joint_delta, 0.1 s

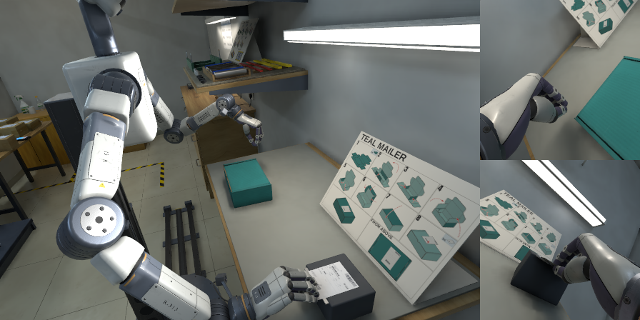R joints -22 58 -20 63 54 63 14, 421 -589 994, 89 -2 -45, 45 0 89, 0, tips 15 42 124, 20 53 125, 5 53 124, -13 51 122, -27 50 109. L joints 17 20 -24 113 30 -74 7, 520 86 1067, 4 -16 -99, -87 48 -11, 0, tips 15 -41 124, 21 -51 126, 4 -50 125, -12 -51 121, -27 -53 110. Torso joints 915. Base. Camera 223 -960 1540, 18 87 -45, 96 -26 -11

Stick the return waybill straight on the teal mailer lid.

R533538401500579534478500t503520492i500488495m500496498r501495498l500500500 L501499499500499499500500t500497499i500504499m500500500r500499500l500500500 B500500500
